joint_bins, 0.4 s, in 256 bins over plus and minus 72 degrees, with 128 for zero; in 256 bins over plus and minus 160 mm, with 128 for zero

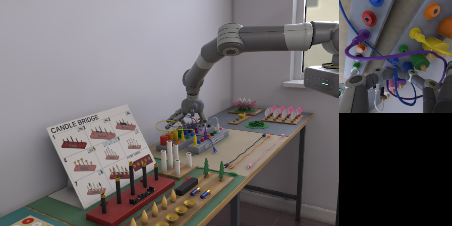R joints 11 86 -57 75 -97 -49 127, 521 -531 77, -1 -32 -95, 98 -20 5, 5, tips 0 -16 157, 30 126 155, 0 13 159, -30 126 156. Torso joints 915. Base. Camera 798 1182 570, -9 -97 -23, -99 10 -4

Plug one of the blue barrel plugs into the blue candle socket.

129 130 129 127 128 129 128 0 128 128 128 128 128 128 128 128 128 128 128 128 128 128 128 128
